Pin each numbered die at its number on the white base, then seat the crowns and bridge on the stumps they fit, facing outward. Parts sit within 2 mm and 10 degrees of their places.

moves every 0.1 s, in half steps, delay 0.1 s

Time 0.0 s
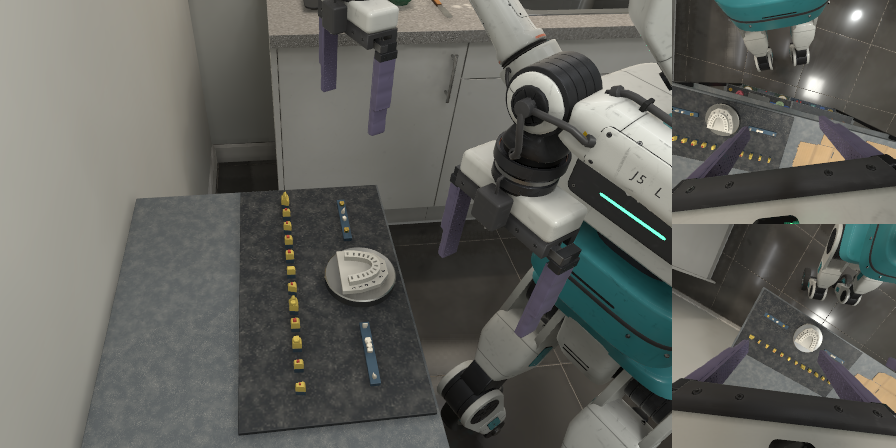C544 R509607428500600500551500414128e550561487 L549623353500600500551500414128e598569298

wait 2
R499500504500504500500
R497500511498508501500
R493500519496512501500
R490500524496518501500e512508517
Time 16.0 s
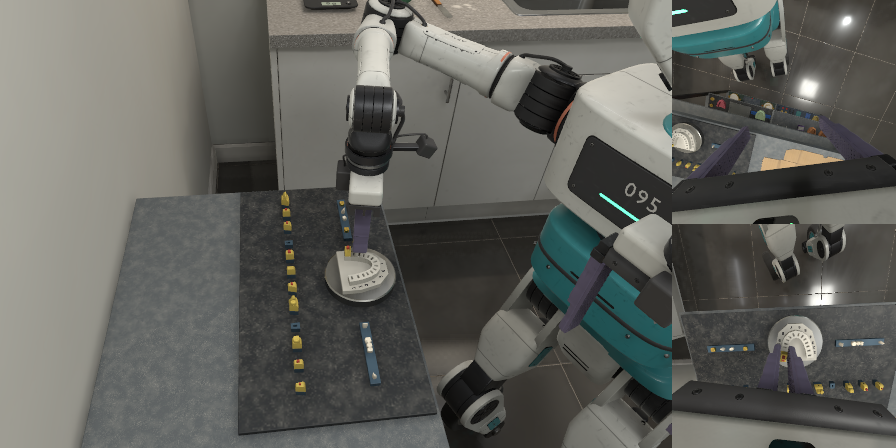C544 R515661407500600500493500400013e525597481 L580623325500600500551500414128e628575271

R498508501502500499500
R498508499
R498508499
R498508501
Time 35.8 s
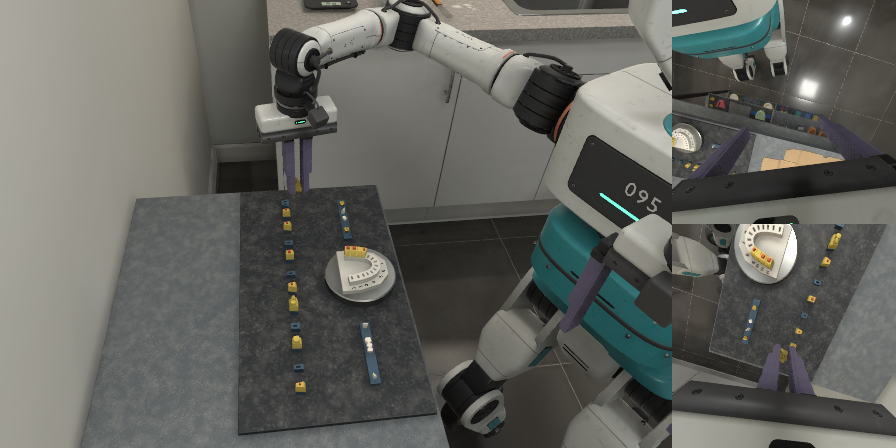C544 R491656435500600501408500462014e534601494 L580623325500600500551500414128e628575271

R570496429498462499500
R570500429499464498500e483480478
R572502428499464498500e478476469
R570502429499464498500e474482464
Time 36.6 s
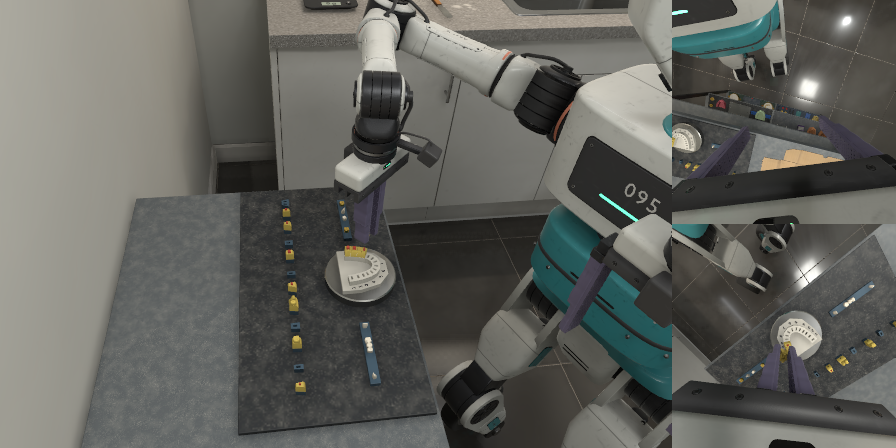C544 R521658405500600501442501418014e524596479 L580623325500600500551500414128e628575271

R507522494
R500508500500498500500
hold
R500500500
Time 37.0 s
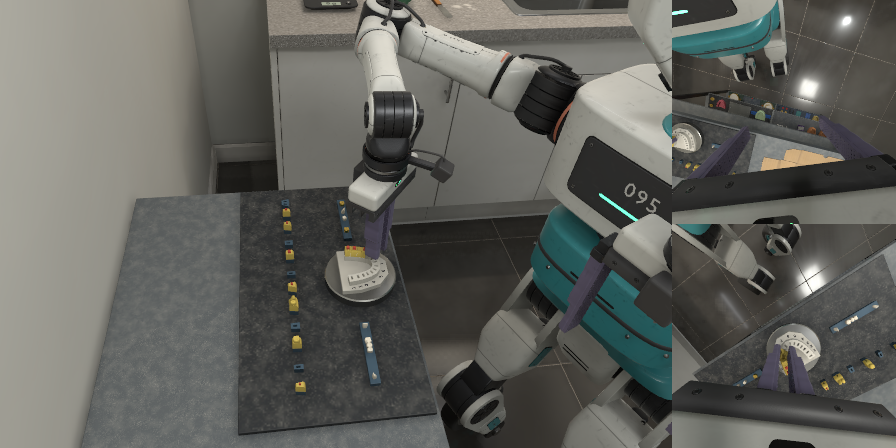C544 R522661404500600500445500417014e524597479 L580623325500600500551500414128e628575271

hold
R498504501
R499508502499500498500
R499508502
R498508501
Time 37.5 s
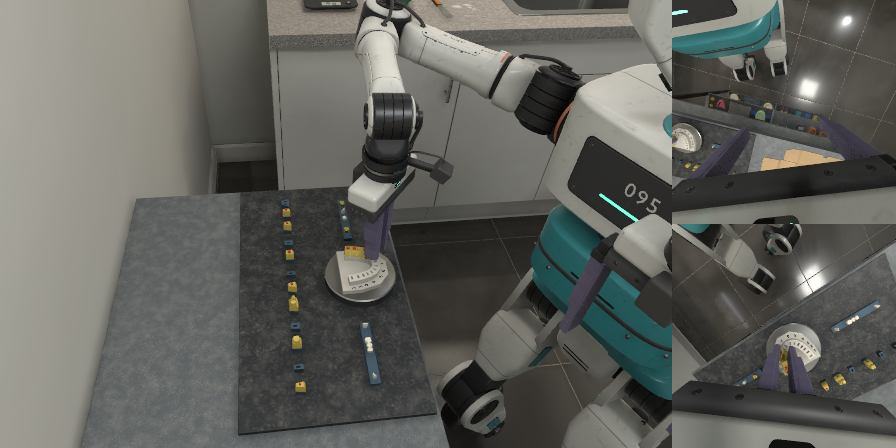C544 R521662404501600500445501417014e524597479 L580623325500600500551500414128e628575271

R500508500
R500506500
hold
hold
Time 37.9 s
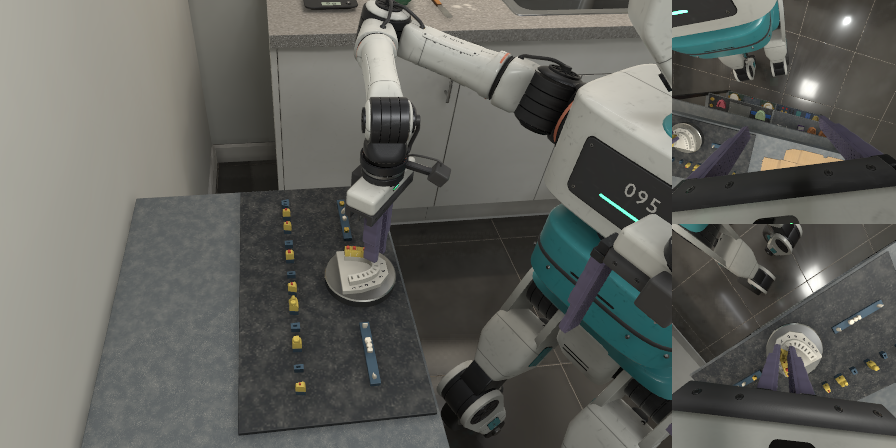C544 R521664404501600500445501417014e524598479 L580623325500600500551500414128e628575271

hold
R500506500
R500510500
R500510500
R500508500500500500510
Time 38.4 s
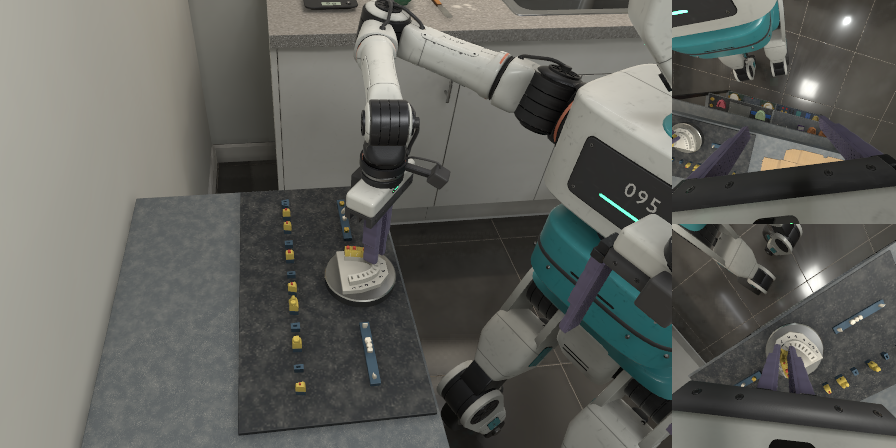C544 R521665404501600500445501417014e524598479 L580623325500600500551500414128e628575271

R500504500500500500506
hold
hold
hold
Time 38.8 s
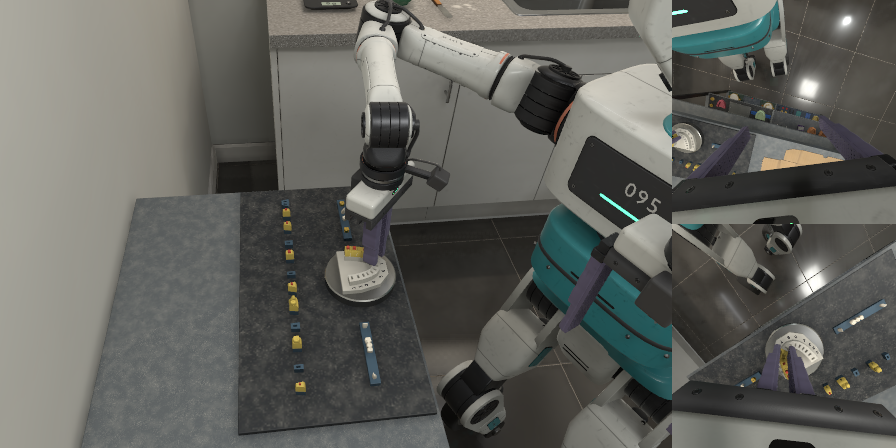C544 R521666404501600500445501417020e524598479 L580623325500600500551500414128e628575271

hold
R500498500
R500486500
R498472499500502500503
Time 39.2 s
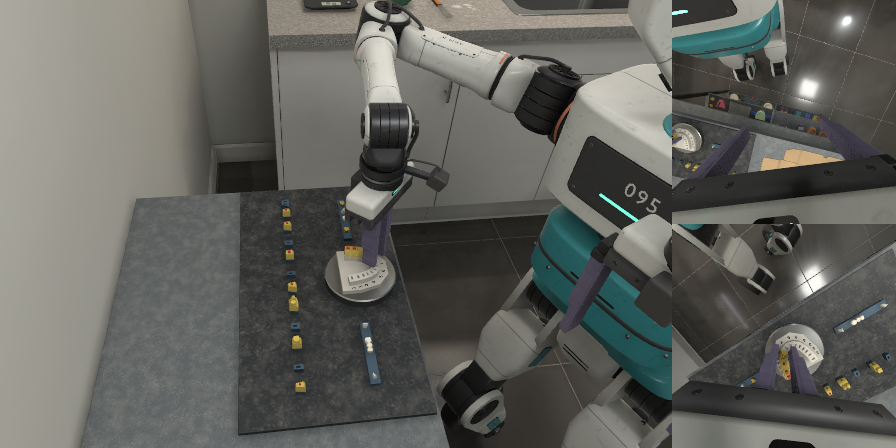C544 R521665404501600500445501417020e524598479 L580623325500600500551500414128e628575271

R479462492500514500500
R457462482500530500500
R433476472501544502500
R416492465501554502500e482482453
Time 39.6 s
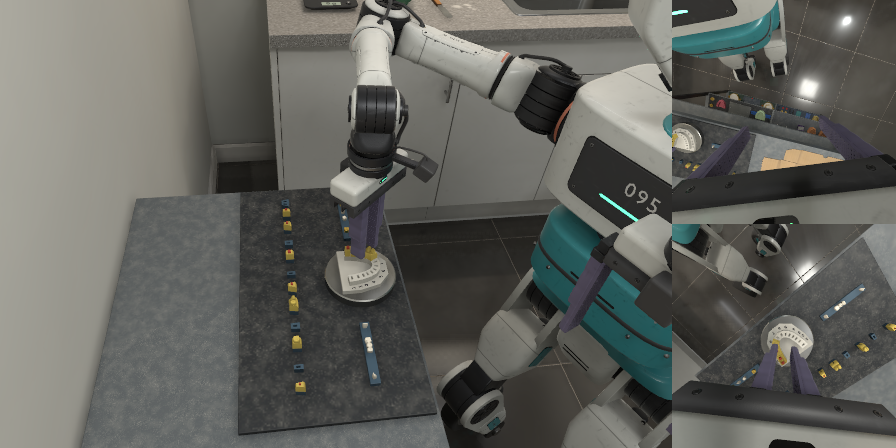C544 R512657400501600500429500430023e522595475 L580623325500600500551500414128e628575271

R407504461500560500500
R407510461501560502500
R417528467501558502500
R429544471501554502500
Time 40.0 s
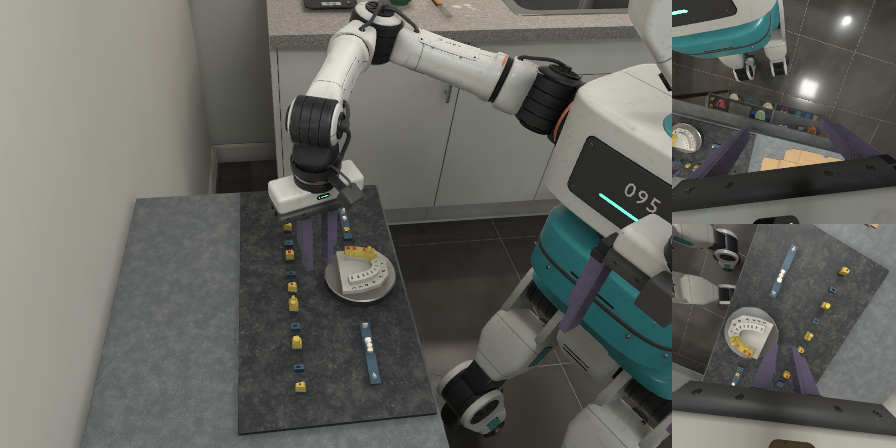C544 R493660392502600500405502468023e517594463 L580623325500600500551500414128e628575271

R455548482499538504500
R481540493499522504500
R496524499499510502500
hold
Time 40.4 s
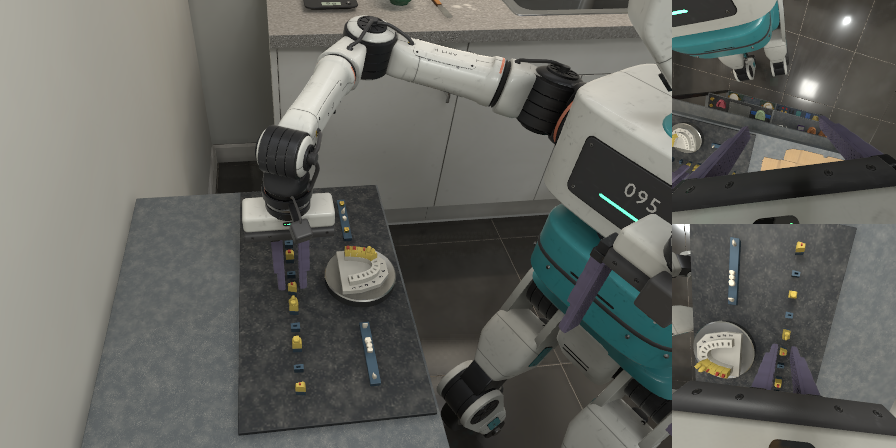C544 R487668390500600500401500488023e516597459 L580623325500600500551500414128e628575271

R500502500
hold
R500502500
R500512500
R500520500500498500500
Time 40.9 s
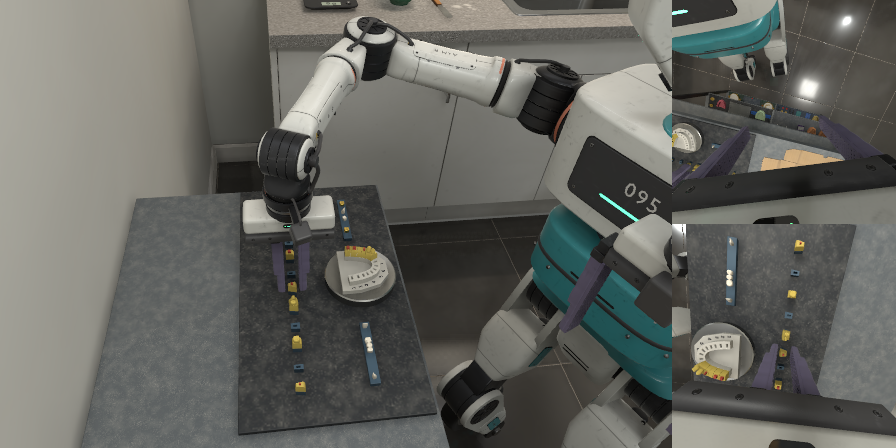C544 R487670390500600500401500488023e516598459 L580623325500600500551500414128e628575271

R501520502
R500514500
R500508500
R500504500
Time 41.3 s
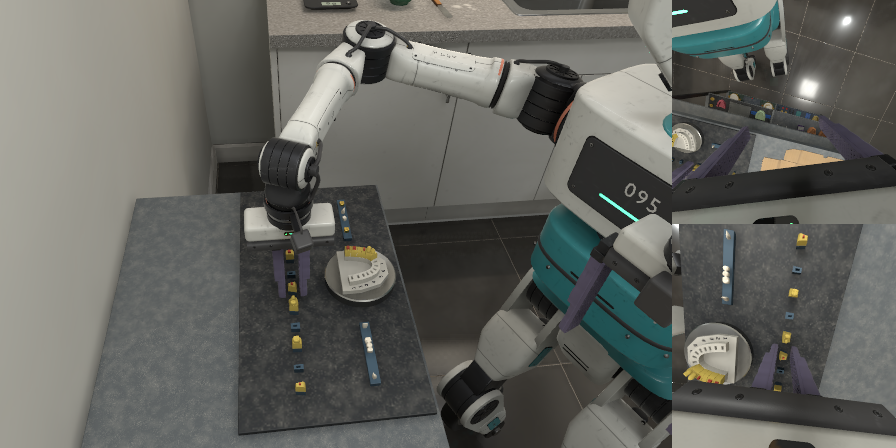C544 R487673390500600500401500487023e516599459 L580623325500600500551500414128e628575271

hold
R500500500500500500485
hold
hold
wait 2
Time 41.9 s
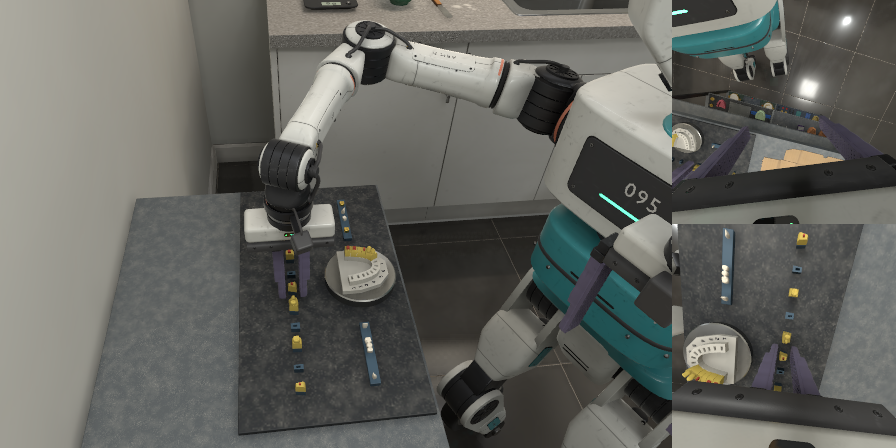C544 R487673390500600500401500487013e516599459 L580623325500600500551500414128e628575271

hold
R500498500
R500486500500500500494
R502468501500498500500
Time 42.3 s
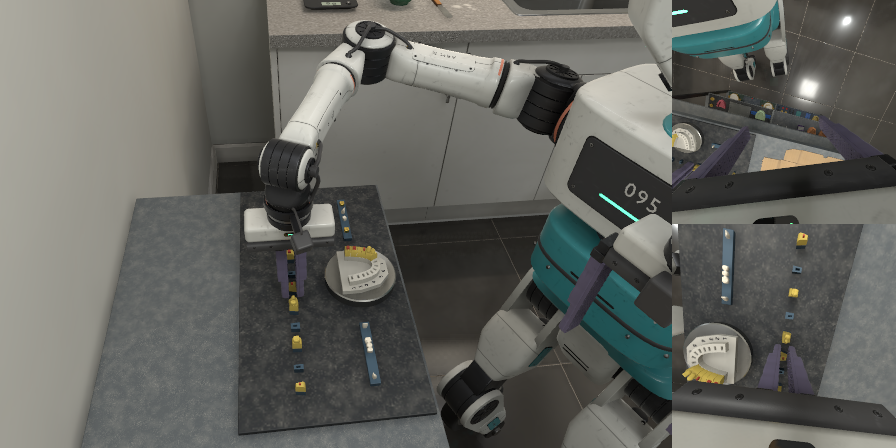C544 R487671390500600500401500487013e516599459 L580623325500600500551500414128e628575271

R516446504500492500500
R534432509500488500500
R562436517500484500500e514472531
R582452523502482499500e516478539
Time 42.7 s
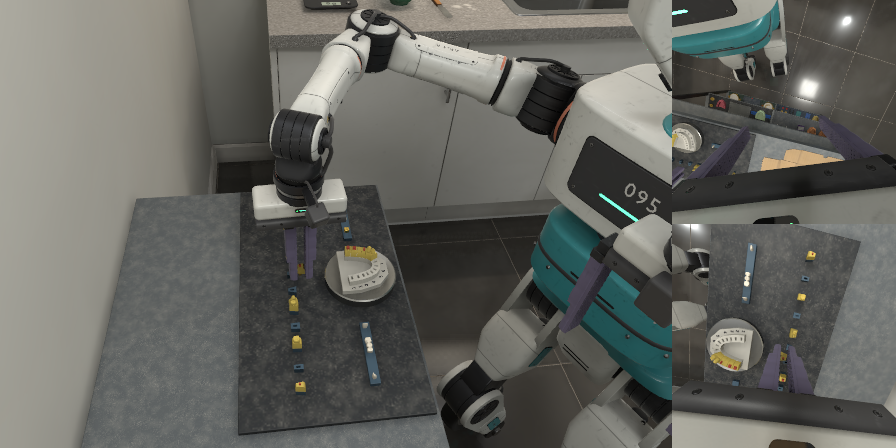C544 R497657393499600499403499477013e518594464 L580623325500600500551500414128e628575271

R594472526501482498500e517488541
R599490529501482498500e516498539
R598504527501484498500e515500535
R589516525501486498500
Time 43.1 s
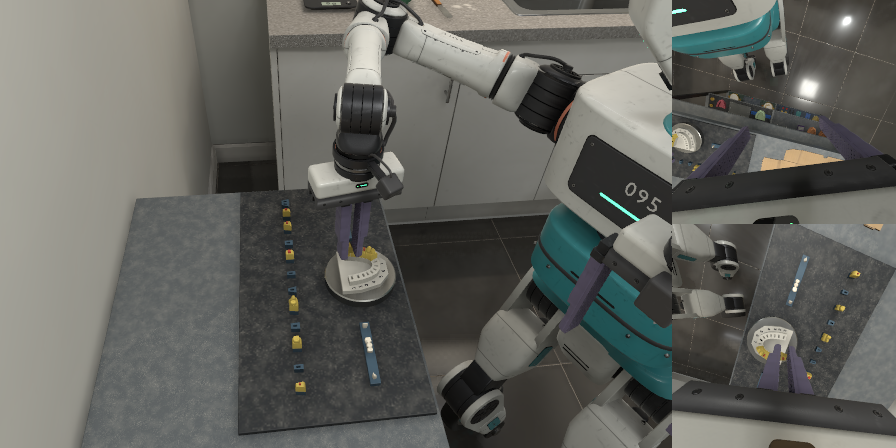C544 R515655398499600500406499466013e521592473 L580623325500600500551500414128e628575271

R557528516501490498500
R525536505499494498500
R506526500
hold
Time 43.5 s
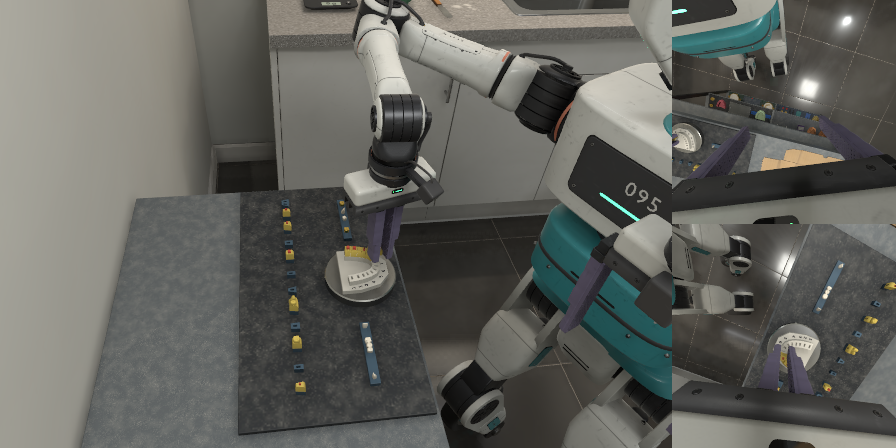C544 R523661400500600500408500461013e522595475 L580623325500600500551500414128e628575271

hold
hold
R498504501
R497508503
R499508502
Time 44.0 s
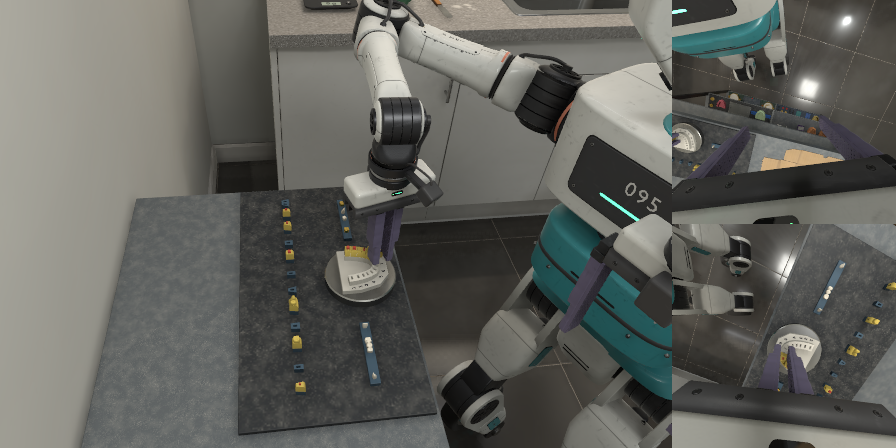C544 R523662400500600500408500461013e522595475 L580623325500600500551500414128e628575271

R500508500
R500508500
R500506500
R500504500
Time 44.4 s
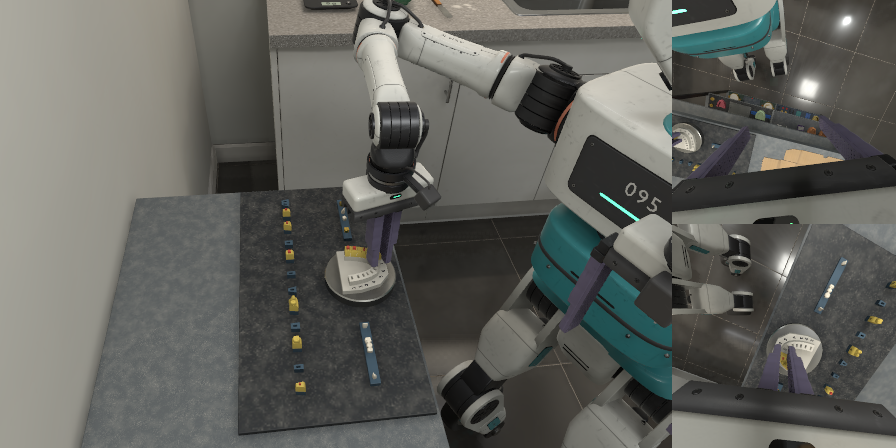C544 R523664400500600500408500461013e522596475 L580623325500600500551500414128e628575271

hold
hold
hold
R500504500
R500510500
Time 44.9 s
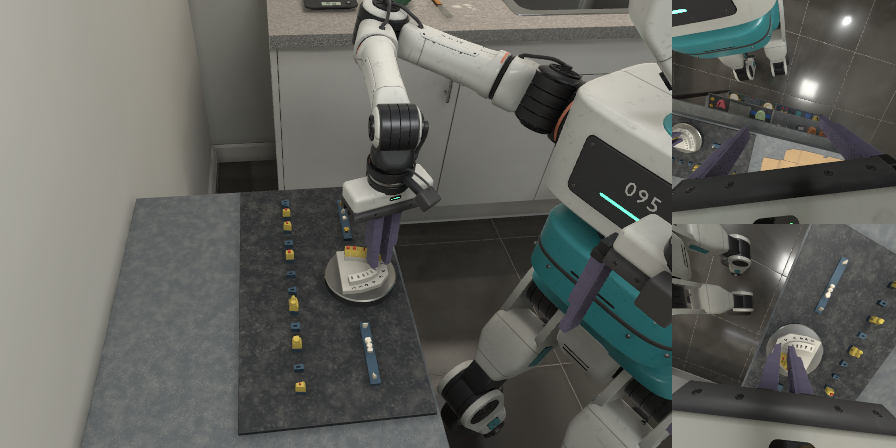C544 R523664400500600500408500461013e522596475 L580623325500600500551500414128e628575271

R500510500
R500508500499500498510
R500504500499500498507
hold
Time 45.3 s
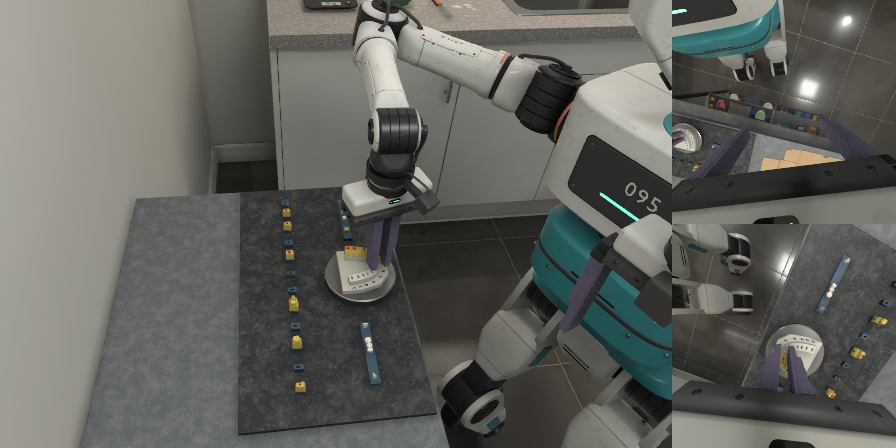C544 R523665400500600500408500461017e522597476 L580623325500600500551500414128e628575271

hold
R500498500
R500486500
R497472503
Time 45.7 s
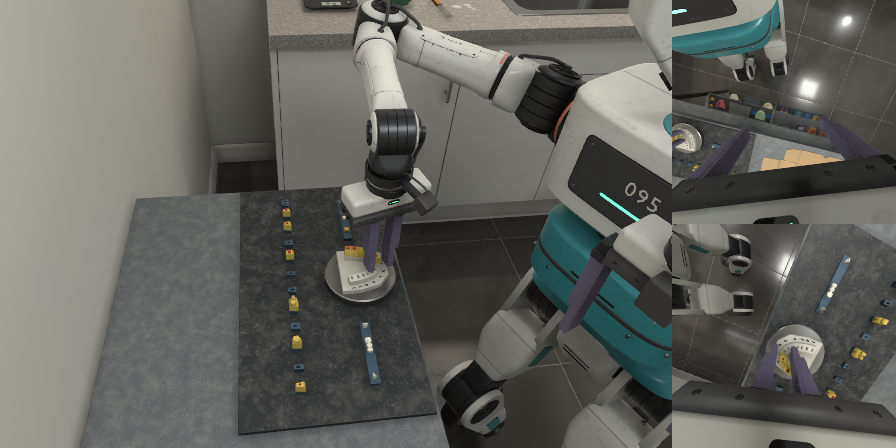C544 R523666400501600500408500461023e522596476 L580623325500600500551500414128e628575271

R481462512500504500500
R462462526500508500503
R439476539500510500500
R423492550500514500500
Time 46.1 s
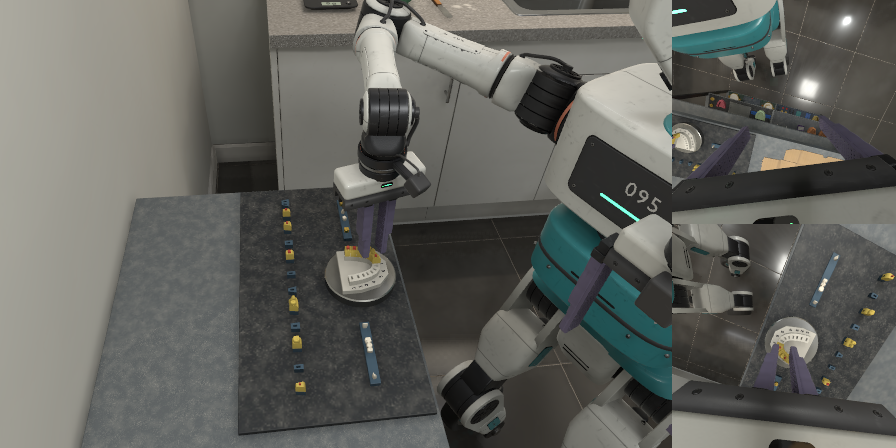C544 R517658404500600499407500464020e525596480 L580623325500600500551500414128e628575271

R416500555501516502500e517508528
R416502555501514502500e515502523
R416504555502514501500
R418510554502514501500
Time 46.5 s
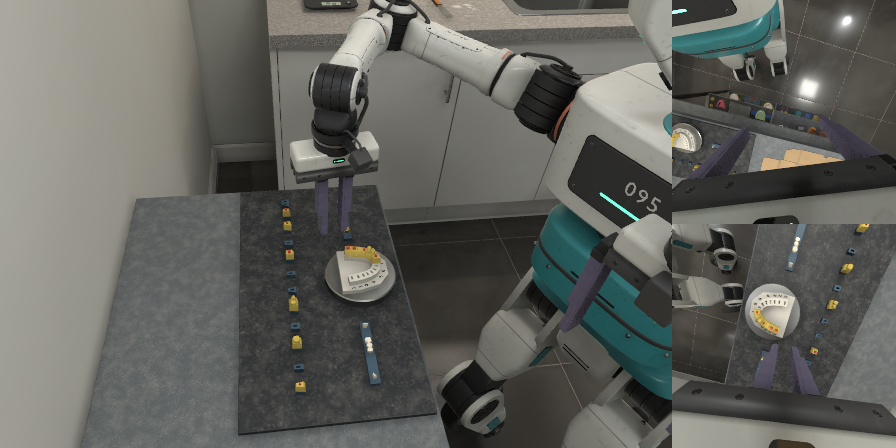C544 R499658416501600499403500475023e528598486 L580623325500600500551500414128e628575271

R425526548501514502500
R437542540501514502500
R460546527501510502500
R483540512500506500500
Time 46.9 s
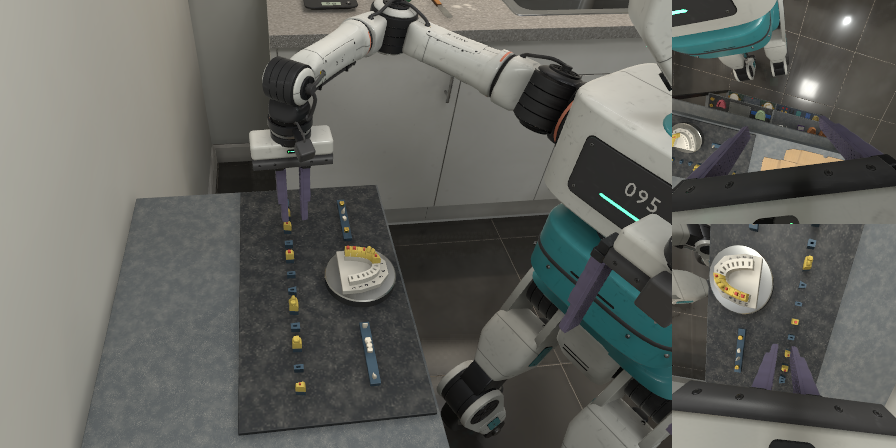C544 R483664426501600500401501485023e528601486 L580623325500600500551500414128e628575271

R495522504
R500506500501502502500
hold
hold
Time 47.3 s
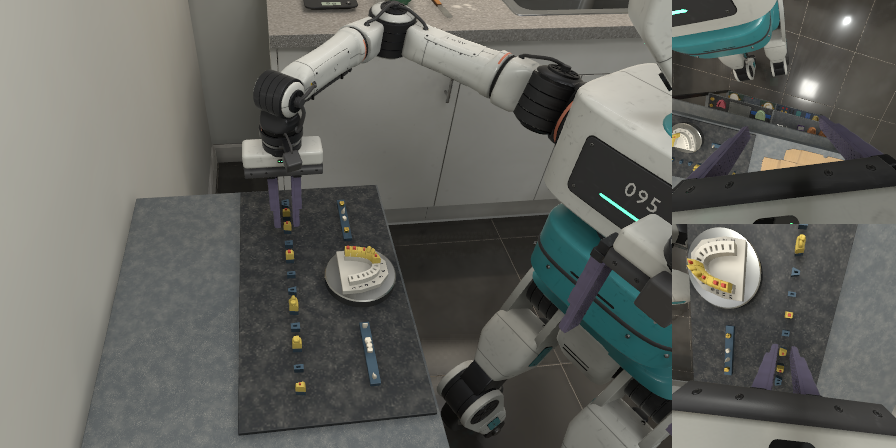C544 R482668427500600500401500488023e528601487 L580623325500600500551500414128e628575271

R501512498
R501522498
R502520499
R499514498
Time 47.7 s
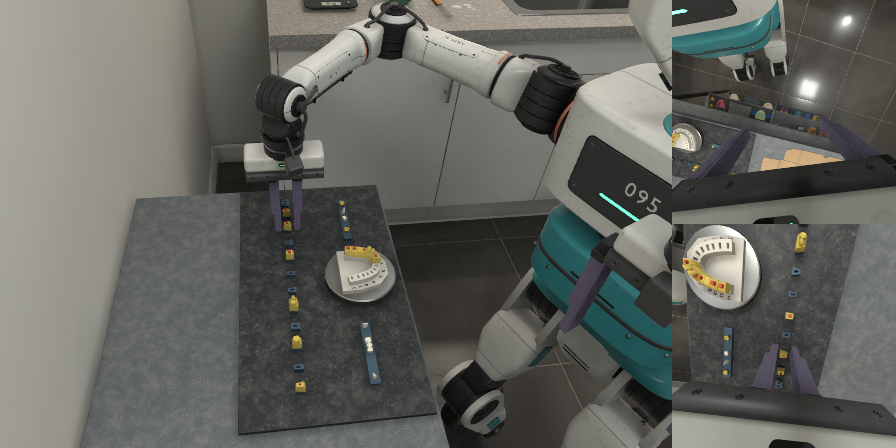C544 R482671427500600500401500488023e528602486 L580623325500600500551500414128e628575271

R500508500
R500504500
hold
hold
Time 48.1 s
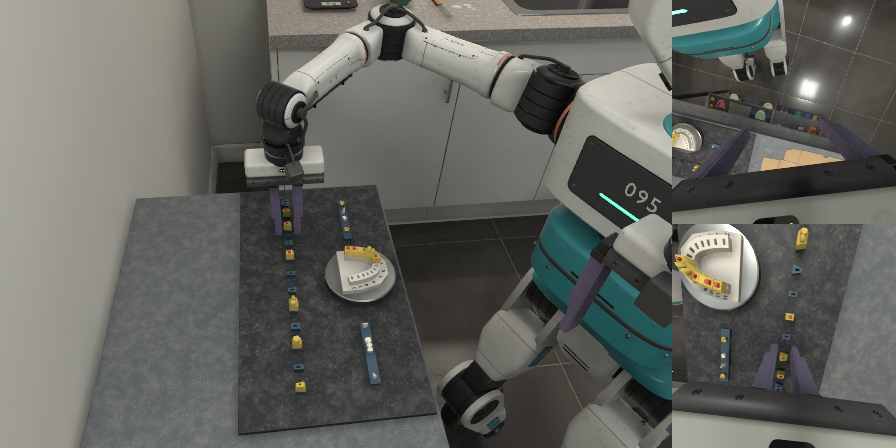C544 R482673426500600500401500488023e528603486 L580623325500600500551500414128e628575271

R500500500500498500485
hold
R500500500500500500500
hold
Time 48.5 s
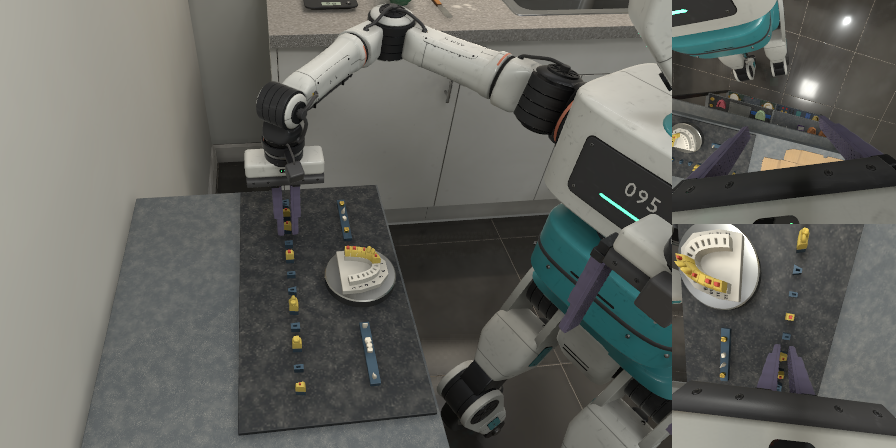C544 R482673426500600500401500487013e528603486 L580623325500600500551500414128e628575271

R500498500
R500486500
R502468499500500500494
R512446490500506500500
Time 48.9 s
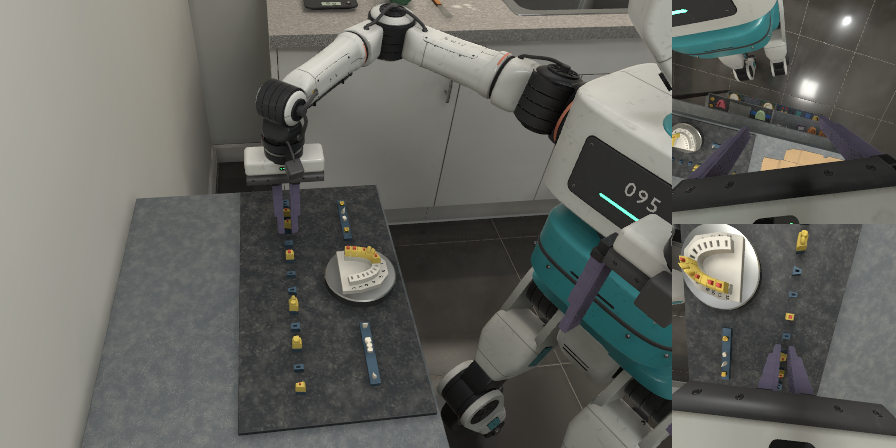C544 R483670426500600500401500487013e528602486 L580623325500600500551500414128e628575271

R527432479500512500500
R551436462500514500500e498476492
R568452450502514499500e493474485
R579472443501514498500e490480480
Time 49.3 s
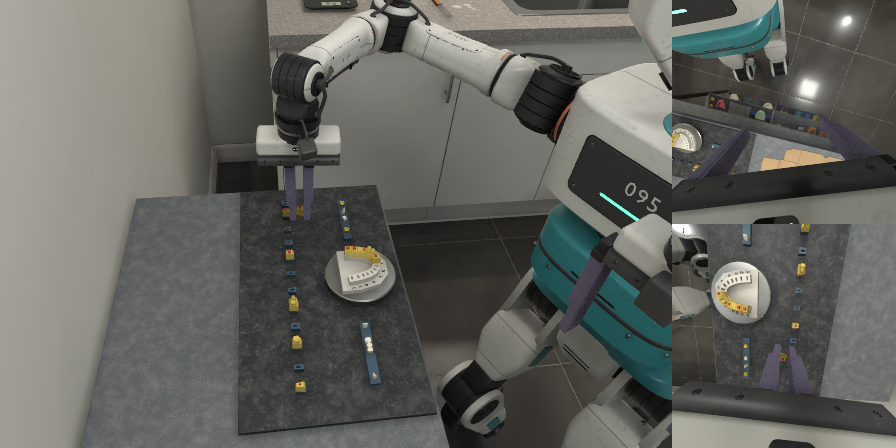C544 R493656419499600500400499497013e527597485 L580623325500600500551500414128e628575271

R582488438499514498500e487488479
R583498437498514499500e485488471
R585502437499516498500e483482465
R580506440499516498500
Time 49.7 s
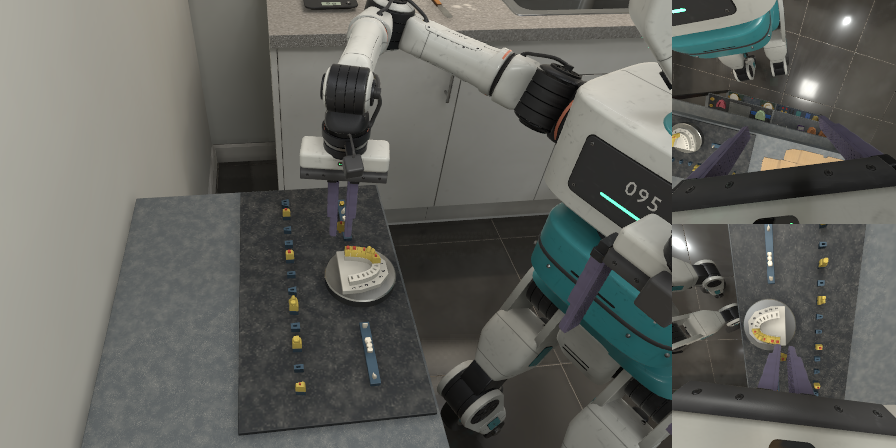C544 R511655405500600501400500508013e524594479 L580623325500600500551500414128e628575271

R573514445499514498500
R546526465
R519534486498504499500
R504526499
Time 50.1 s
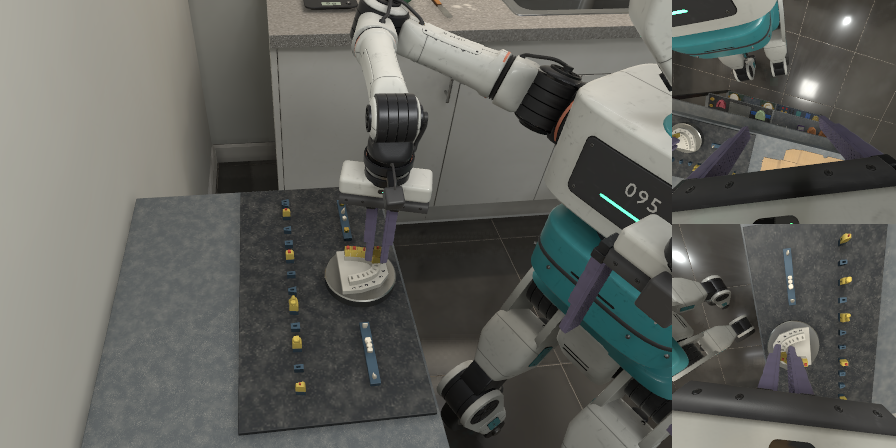C544 R522660397500600500401500515013e521593472 L580623325500600500551500414128e628575271

hold
hold
hold
R498504501501500498500
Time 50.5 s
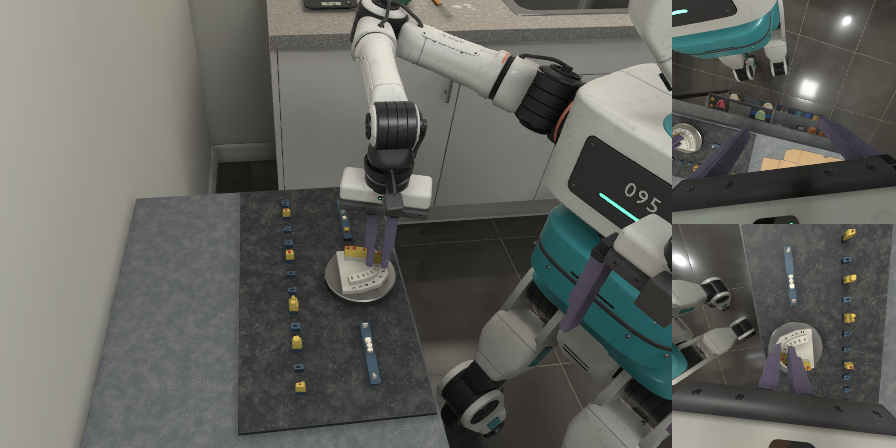C544 R522661397500600500401500516013e521594473 L580623325500600500551500414128e628575271

R498508501500500494500
R501510502500500494500
R501508502
R500506500
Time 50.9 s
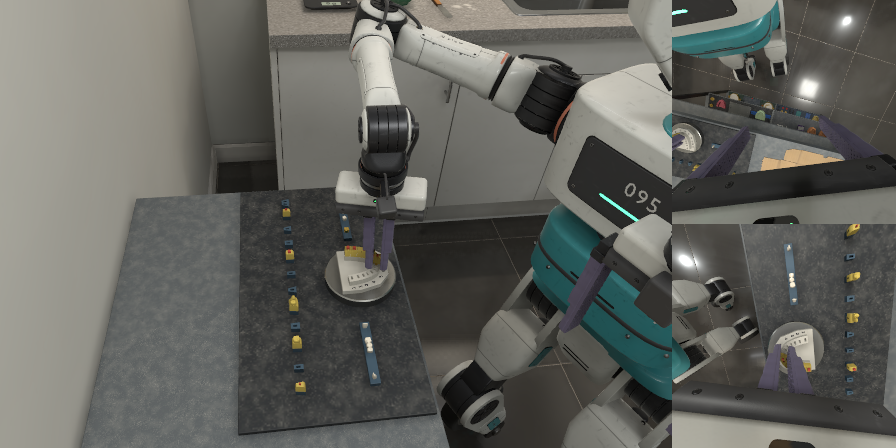C544 R522663398504600500401504516013e521595473 L580623325500600500551500414128e628575271

R500506500
hold
hold
R500500500
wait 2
R500506500
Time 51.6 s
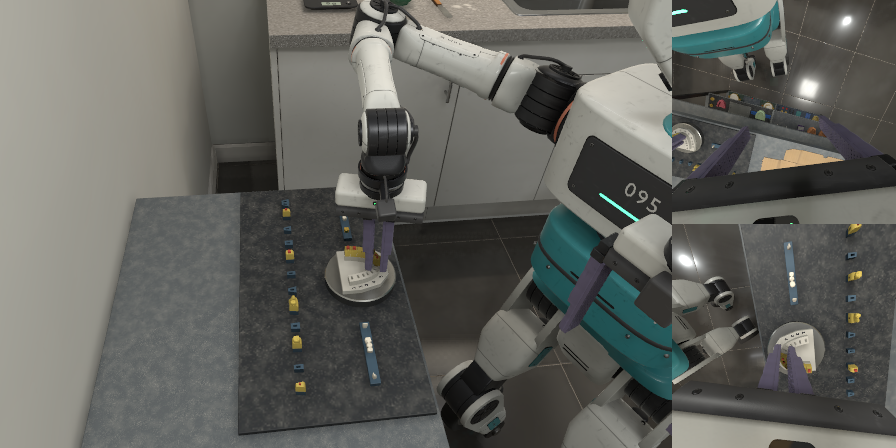C544 R522664398504600500401504516013e521595473 L580623325500600500551500414128e628575271

R500510500
R500510500
R500508500500500500510
R500504500500500500507
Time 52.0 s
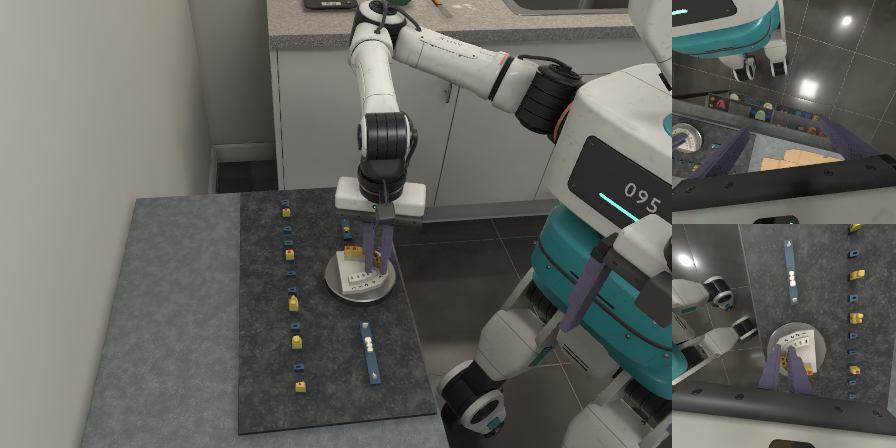C544 R522666398504600500401504516013e521596473 L580623325500600500551500414128e628575271

hold
hold
R500500500
R500486500
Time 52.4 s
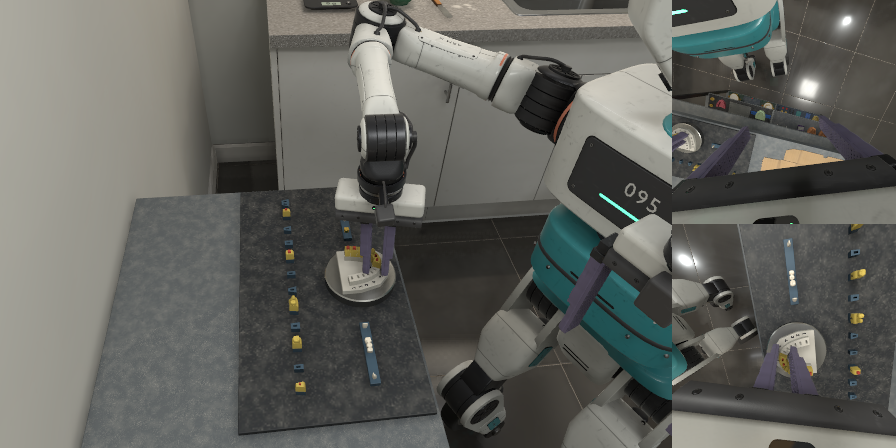C544 R522666398504600500401504516020e521596472 L580623325500600500551500414128e628575271

R497470497500500500503
R487462479501496502500
R476464455501494502500e487474456
R463478434500492500500e482474432
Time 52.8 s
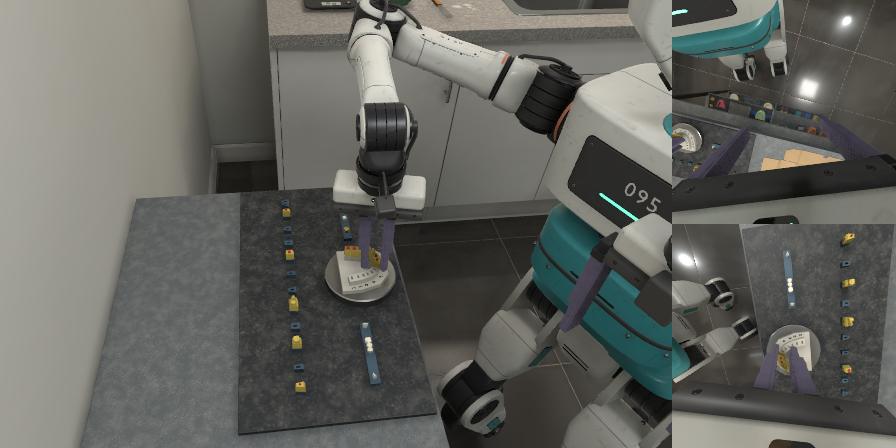C544 R519659393503600500401503513023e519592467 L580623325500600500551500414128e628575271

R456492417498488501500
R452500410499486502500
R450500411499488502500
R450502411499488502500
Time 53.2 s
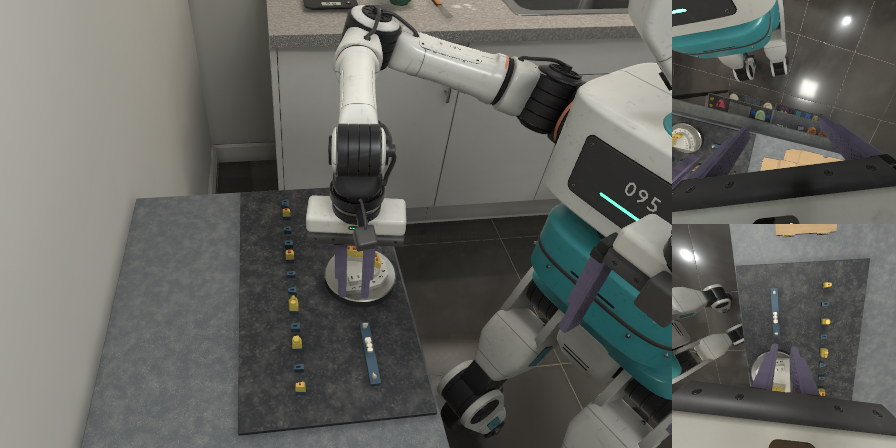C544 R509658374503600501400503504023e515591448 L580623325500600500551500414128e628575271

R450502411499488504500
R450504411499488504500
R450508411499488502500
R454526418497488503500
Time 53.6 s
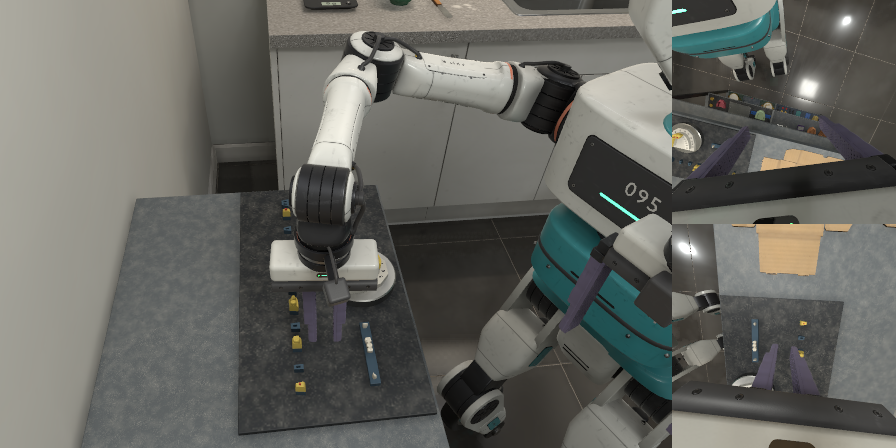C544 R498659354502600501400502495023e516592426 L580623325500600500551500414128e628575271

R460542431497488505500
R475546458499492504500
R488542481499496502500
R494526493
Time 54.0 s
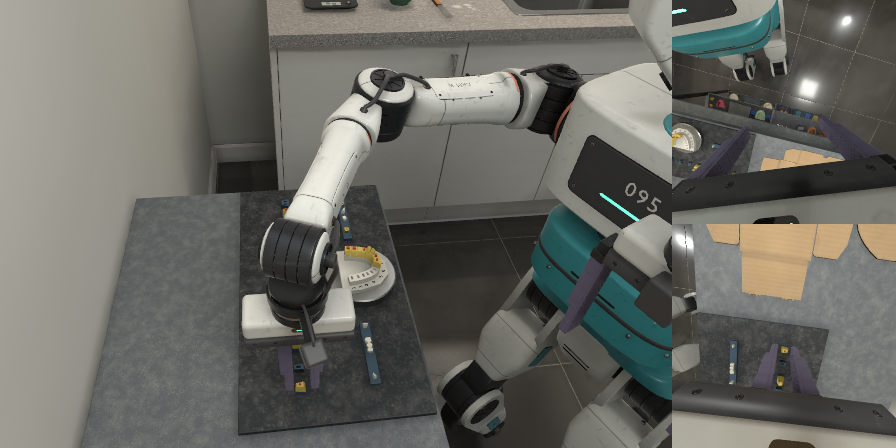C544 R493667344501600501401501489023e518598414 L580623325500600500551500414128e628575271

hold
hold
hold
R501512502500498500500
R502522501500496500500
